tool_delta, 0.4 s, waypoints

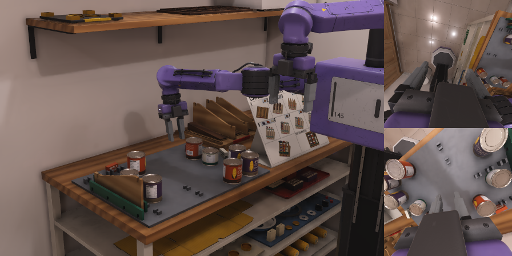R -49 549 1554, 13 98 -13, -91 7 -41, 31. L 257 311 1151, 0 100 0, -70 0 71, 94. Base. Camera 1599, 0 31 95, 100 -1 0

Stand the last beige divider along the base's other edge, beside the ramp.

R565558516500503463500 L500500500 B500500500
